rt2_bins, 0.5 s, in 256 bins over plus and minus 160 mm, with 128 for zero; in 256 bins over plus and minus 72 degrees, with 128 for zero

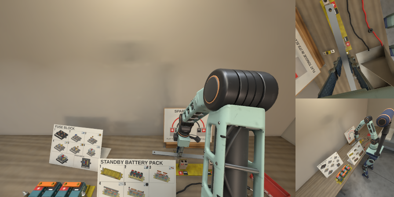R 441 -73 176, 0 0 -100, -99 11 0, 23. Base. Camera 12 135 798, 90 0 -44, 0 -100 0

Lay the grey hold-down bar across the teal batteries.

0 128 128 128 128 128 128 232 133 183 128
